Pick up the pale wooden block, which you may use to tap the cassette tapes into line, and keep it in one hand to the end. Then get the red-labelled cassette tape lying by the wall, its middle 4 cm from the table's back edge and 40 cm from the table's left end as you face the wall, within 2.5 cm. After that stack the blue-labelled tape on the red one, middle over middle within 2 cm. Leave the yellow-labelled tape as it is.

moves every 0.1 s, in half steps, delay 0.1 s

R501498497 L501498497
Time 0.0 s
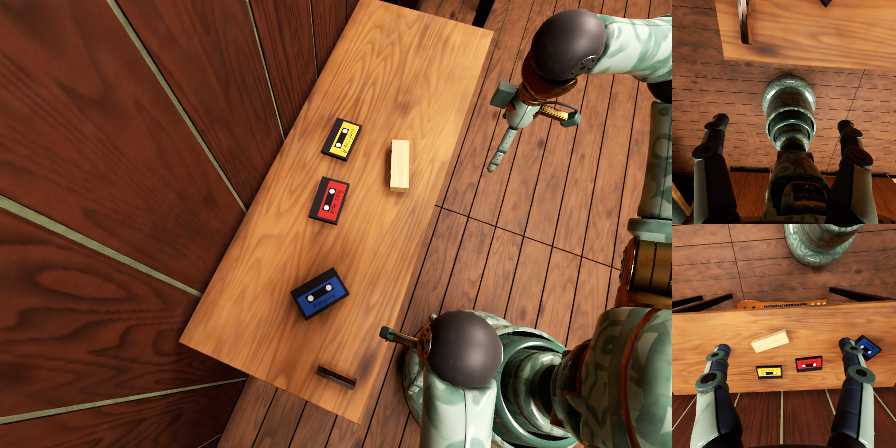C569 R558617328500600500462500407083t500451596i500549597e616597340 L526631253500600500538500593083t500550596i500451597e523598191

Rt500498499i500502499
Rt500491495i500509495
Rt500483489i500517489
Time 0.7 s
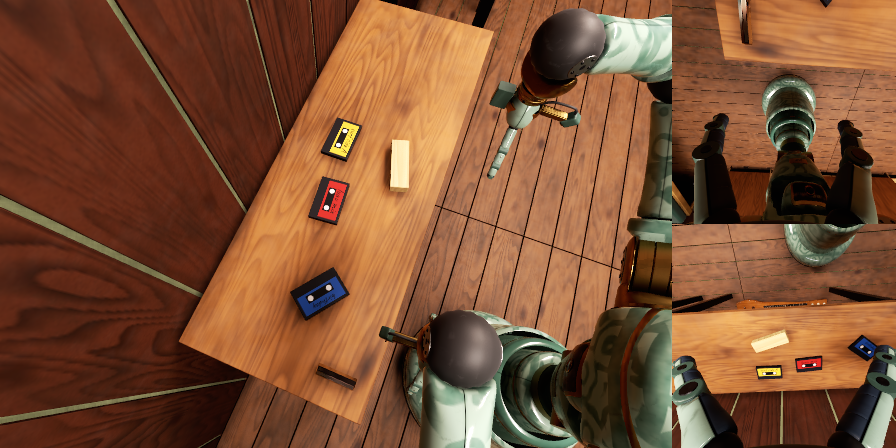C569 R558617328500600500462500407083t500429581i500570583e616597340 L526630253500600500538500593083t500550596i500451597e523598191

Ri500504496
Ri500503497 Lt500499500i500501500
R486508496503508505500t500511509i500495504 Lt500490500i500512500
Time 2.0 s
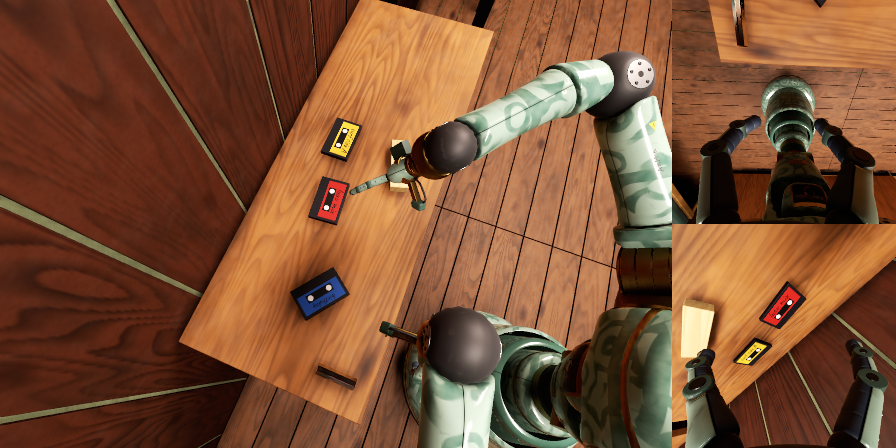C569 R510645323447583516418455464083t500439590i500555593e592604339 L526632258500600504544496590052t500534597i500470597e522599194

R440546520468558542500e467528497 L506536594529540503500
R459538533462558540500 L509542608532546506500
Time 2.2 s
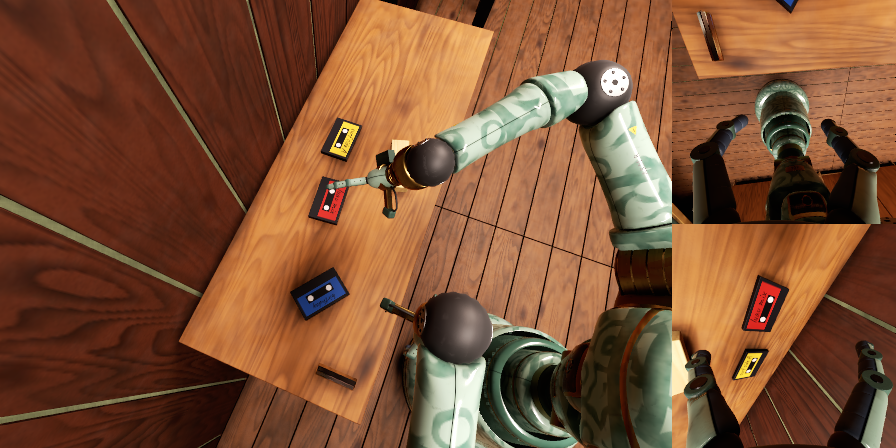C569 R504649325441578518420443482083t500438589i500560590e589605339 L527635265501599512553490584060t500536597i500465597e521601196

R474528541459556538500 L509544613536548508500
R489522549452554534500 L508544613537548510500
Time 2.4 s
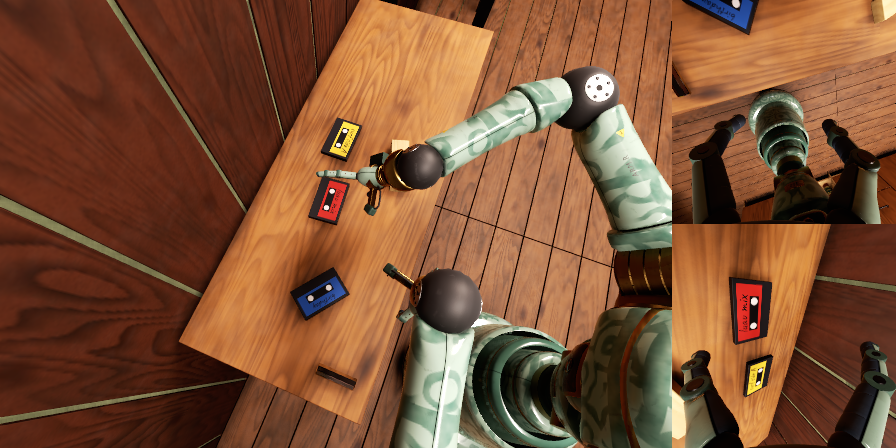C569 R499654330432571521431429514083t500438588i500562589e588611340 L528641281502596527571479568061t500537597i500464597e518607207

R502516555450552533500 L508544613537548514500e497544567
R516512560450550529500 L509546613537546519500
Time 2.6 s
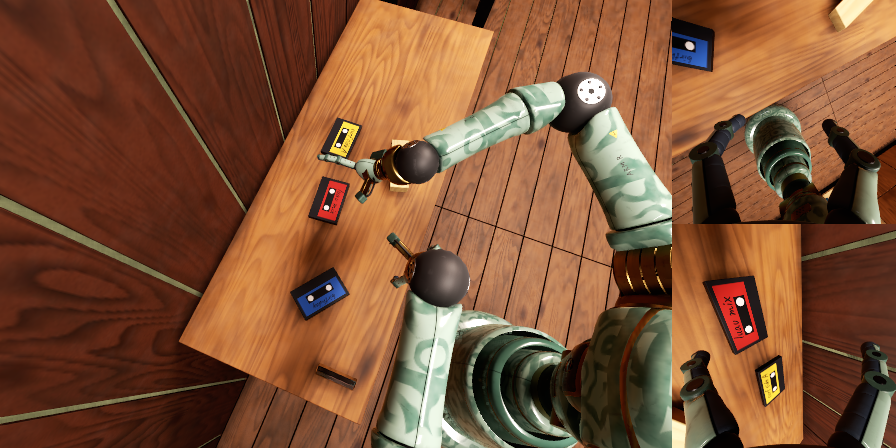C569 R499656336428566522445427540083t500438588i500562589e591616342 L528646294504592539583475551062t500537597i500464597e518612214

R525506564447550528500 L509546611536544522500
R532504569446550526500 L507544612536542522500
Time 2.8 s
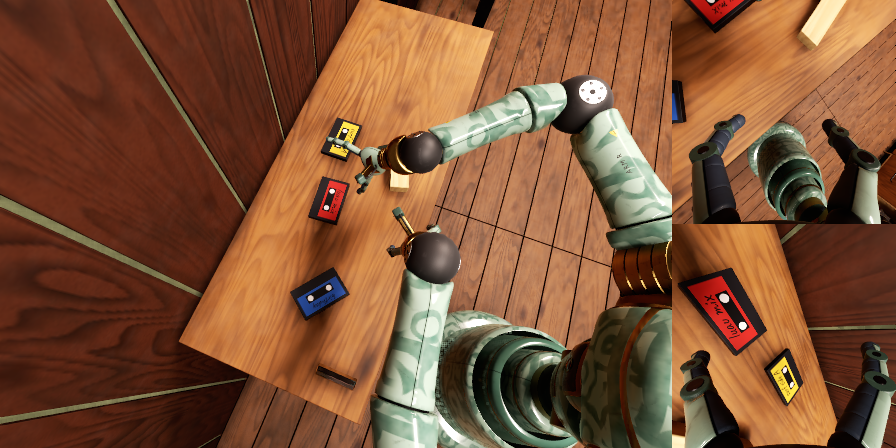C569 R501657341426564522457430557083t500438588i500562589e593617343 L529650303504588548590476537062t500537597i500464597e518614218

R535502572445548524500 L507544612538540525500
R538500573442546524500e541512510 L508544605537538528500
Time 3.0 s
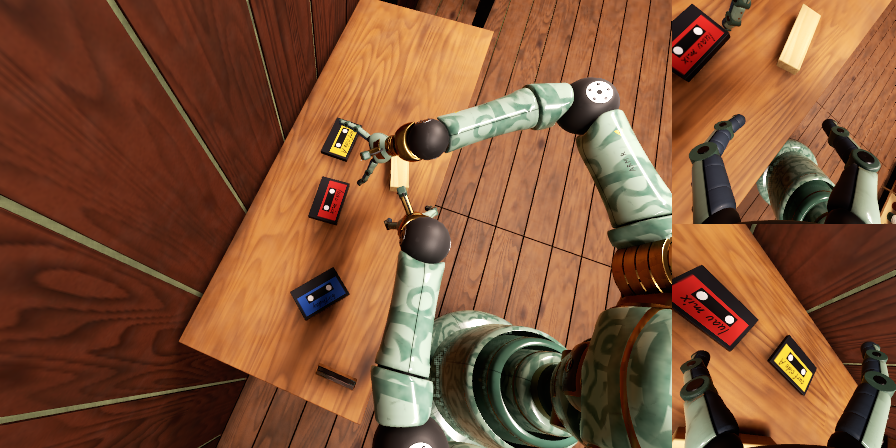C569 R505657352424561524481445581083t500438588i500562589e601622346 L530656319506579562597481515062t500537597i500464597e521623230

R540498572442546524500 L506540597533534528500
R537498566445544524500 L505532579526526525500
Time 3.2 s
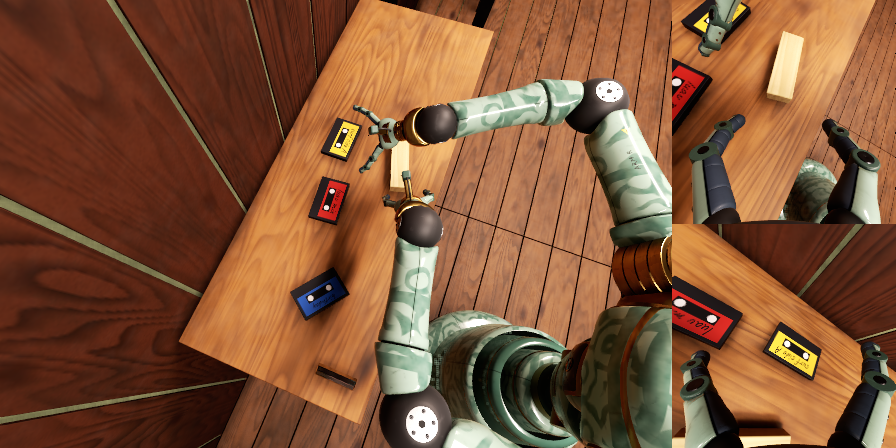C569 R509657360423559524500463593083t500438588i500562589e606623347 L530661330507571570600491500062t500537597i500464597e524629237

R534500564449540523500 L506524558521518518500
R527498551459532517500 L503512532513510511500
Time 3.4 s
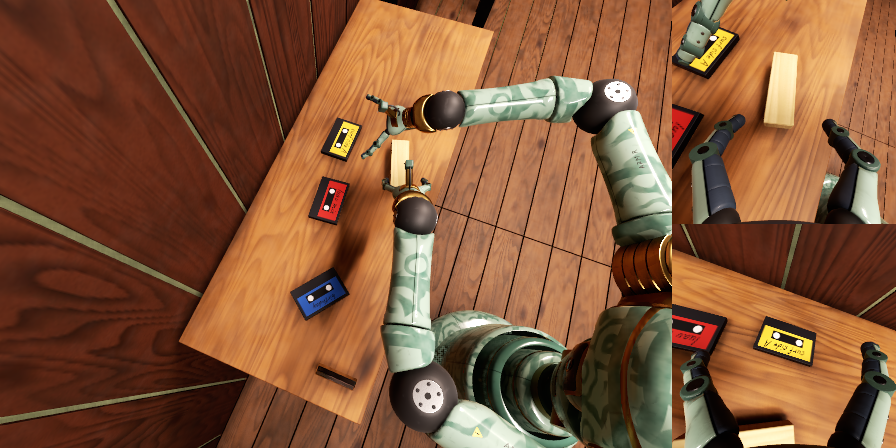C569 R512658365422558524514478597083t500438588i500562589e608624347 L531663336507567574600497494062t500537597i500464597e526631240

R519498533473522512500 L501502511
R511498517484512508500
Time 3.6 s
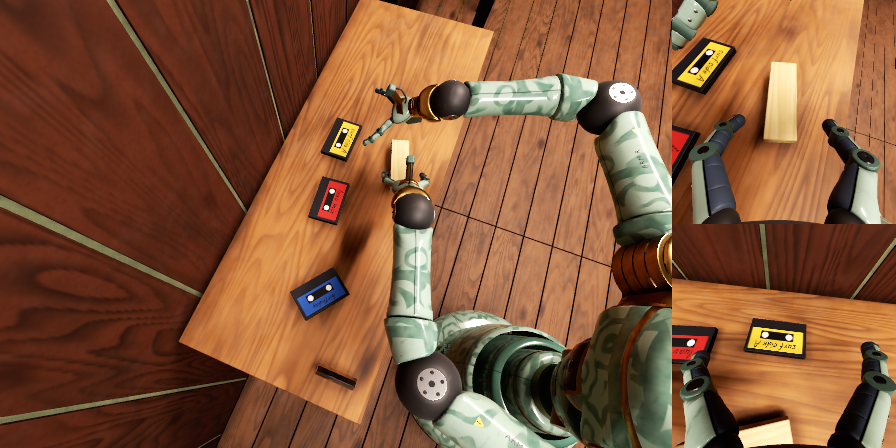C569 R515658371421556525527495596083t500438588i500562589e611626348 L531664340507564576600501491062t500537597i500464597e529634243

R506498508491506505500 L503498496
hold
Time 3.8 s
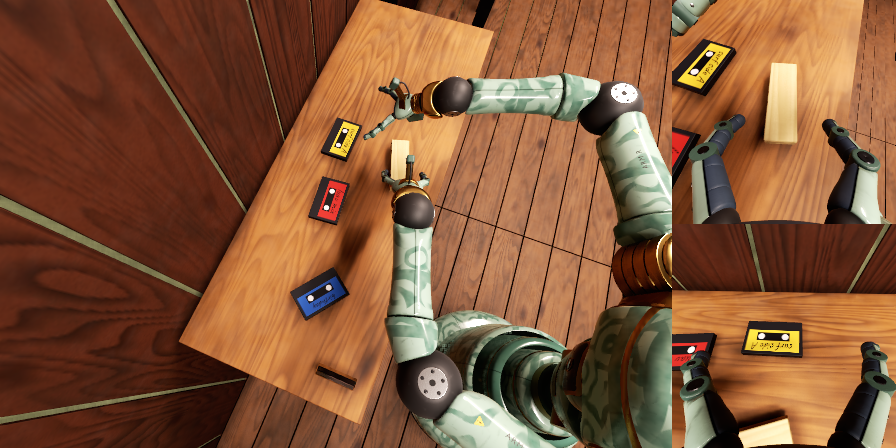C569 R515658373420555524529499596083t500438588i500562589e611626348 L531664340507564576600500491062t500537597i500464597e529634243

hold
hold
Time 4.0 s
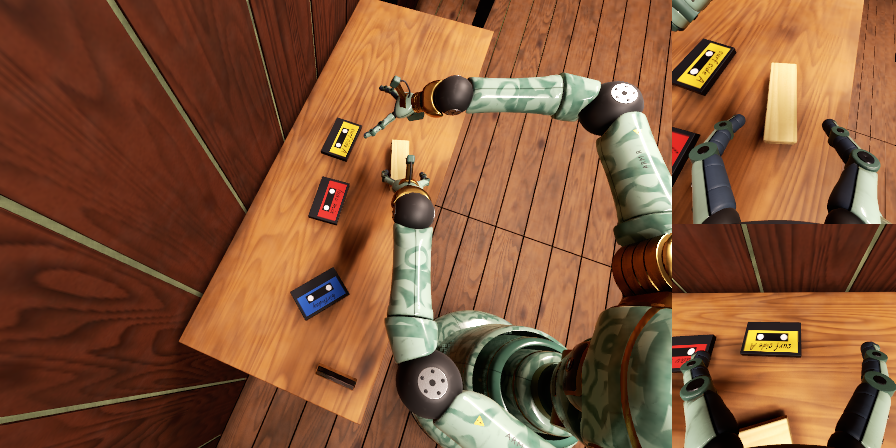C569 R516658373420555524529500596083t500438588i500562589e611626348 L531664340507564576600500491062t500537597i500464597e529634243

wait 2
R503496492 L503496494
hold
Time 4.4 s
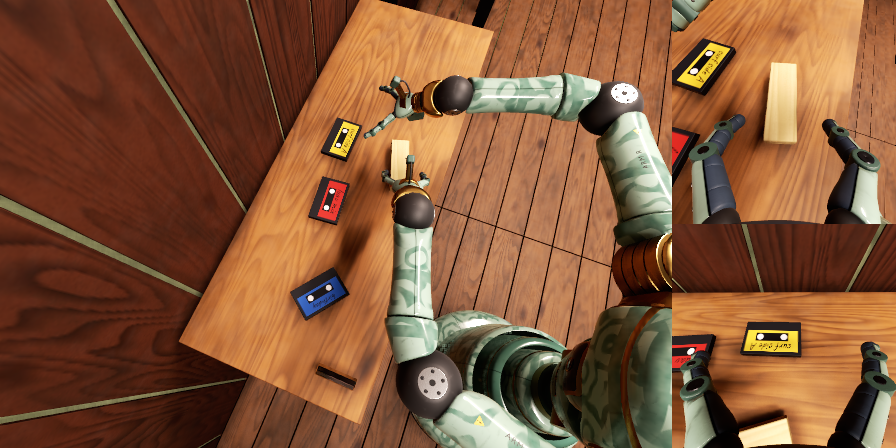C569 R516657373421556524529500596083t500438588i500562589e612626348 L531664339507564576600500491062t500537597i500464597e529634243

hold
hold
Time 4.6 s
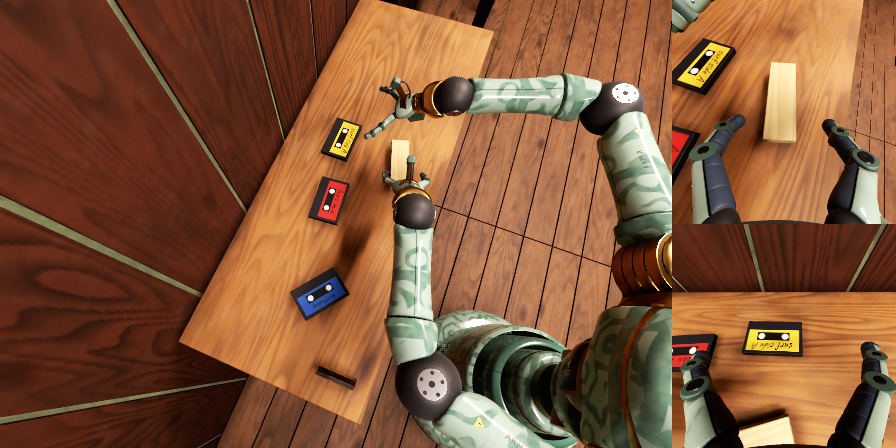C569 R516657372420556524529500596083t500438588i500562589e612626348 L531664339507564576600500491062t500537597i500464597e528634243

L502516508
L503536519502500499500
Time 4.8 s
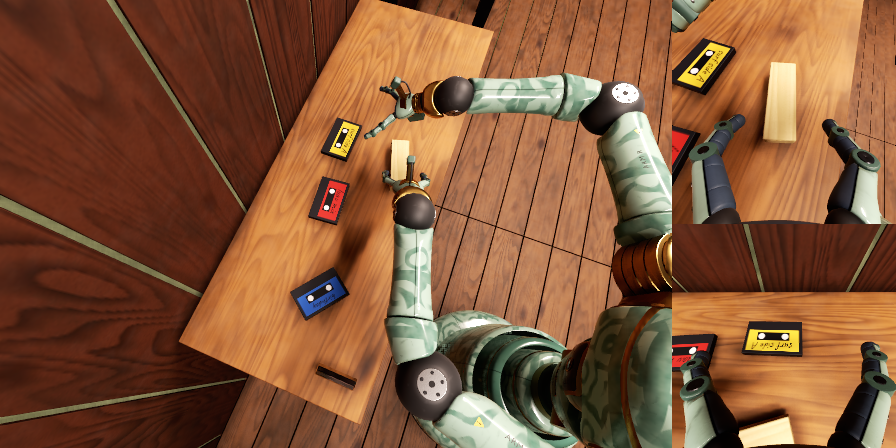C569 R516657372420556524529500596083t500438588i500562589e612626348 L531664339507564576600500491062t500537597i500464597e528634243

L501546520
L501546515
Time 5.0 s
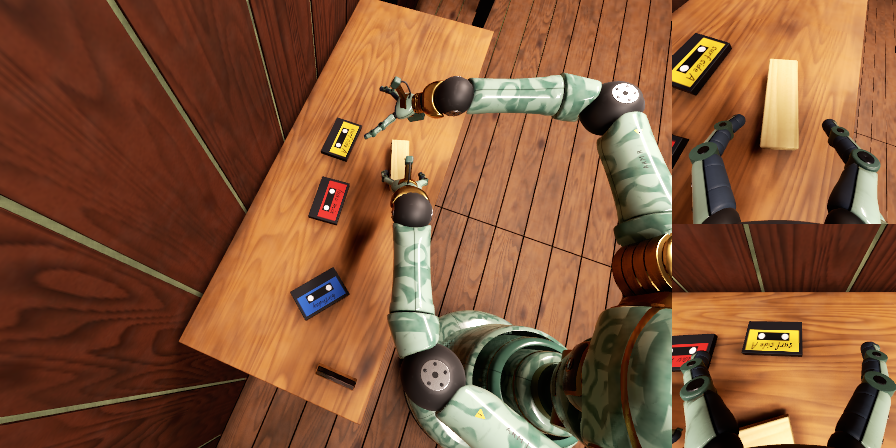C569 R516657372420556524529500596083t500438588i500562589e612626348 L531669342507564577600500491062t500537597i500464597e531636245

L503538510
L502530504
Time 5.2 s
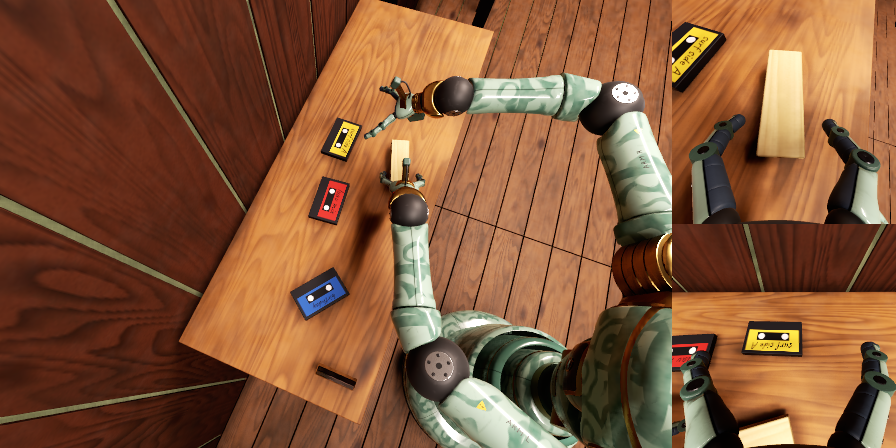C569 R516657372421556524529500596083t500438588i500562589e612626348 L531675344507564577600500491062t500537597i500464597e535641248

L502516499
hold
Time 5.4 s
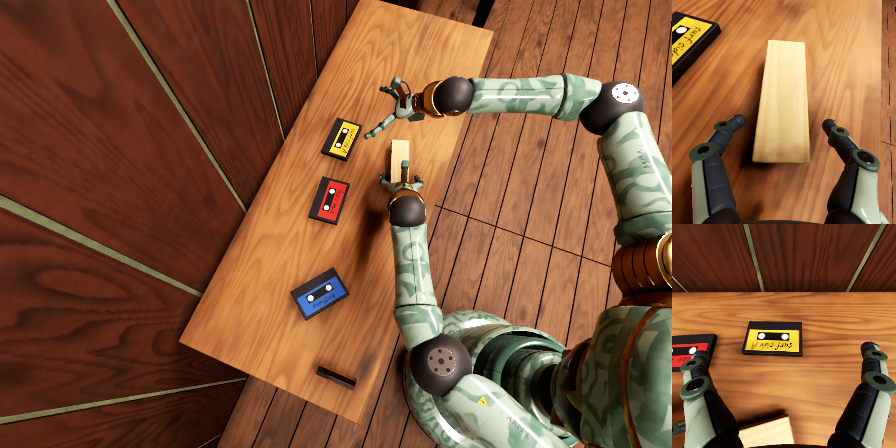C569 R516657372421556524529500596083t500438588i500562589e612626348 L531678345507564577600500491062t500537597i500464597e535642249

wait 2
Lt500487500i500511500
hold
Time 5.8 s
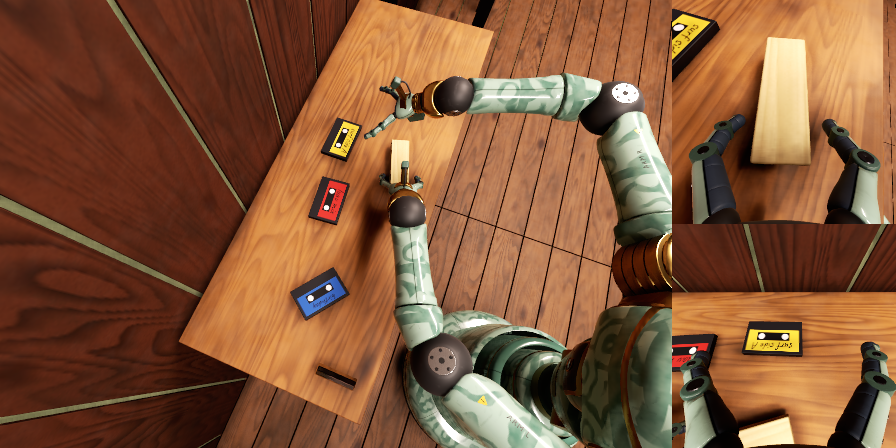C569 R516657372420556524529500596083t500438588i500562589e612626348 L531678345507564577600500491061t500536597i500464597e536642249

Li500511500
Li500512500
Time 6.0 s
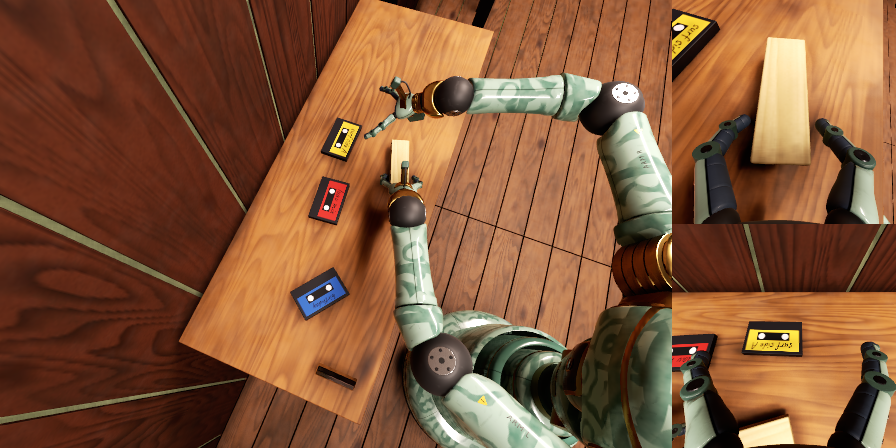C569 R516657372420556524529500596083t500438588i500562589e612626348 L531678345507564577600500491046t500528597i500471597e536642249

Lt500498500i500510500
Lt500506500i500501500
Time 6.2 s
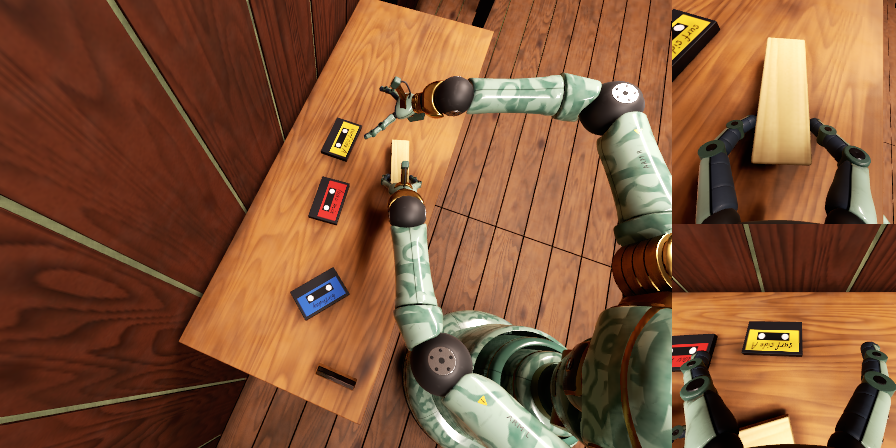C569 R516657372420556524529500596083t500438588i500562589e612626348 L531678345507564577600500491038t500525597i500476597e535642249

Lt500494498i500516495
Lt500480494i500530486
